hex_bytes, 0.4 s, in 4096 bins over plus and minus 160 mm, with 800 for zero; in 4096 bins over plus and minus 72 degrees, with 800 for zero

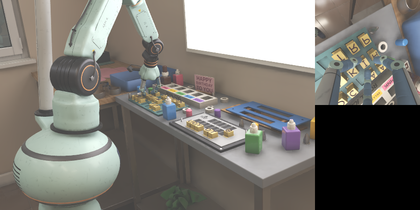R -89 429 1523, -20 91 35, 54 -20 82, 33, tips 0 -24 147, 21 13 147, -21 13 147. Base. Camera 471, -3 31 95, 100 9 0

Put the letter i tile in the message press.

7ED7E98578058037F4C4B800800800800800800800800800800800800
